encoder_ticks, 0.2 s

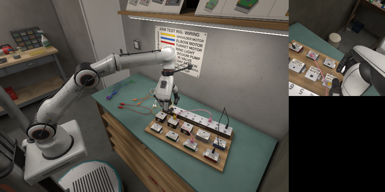R joints 12 45 48 -63 122 110, 711 -242 171, 33 -11 -94, -89 -35 -28, 10, tips 25 44 154, 25 90 157, 9 62 105, -14 57 94, -30 56 85. Torso joints 504. Base. Camera 276 -701 731, 38 70 -60, 85 -52 -7
2186,2565,2595,1334,3432,3296,10,25,44,154,25,90,157,9,62,105,-14,57,94,-30,56,85,504,0,0,2048

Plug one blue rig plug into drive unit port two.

2142,2574,2612,1212,3440,3278,10,25,44,154,24,89,157,9,62,105,-14,57,93,-30,55,84,504,0,0,2048
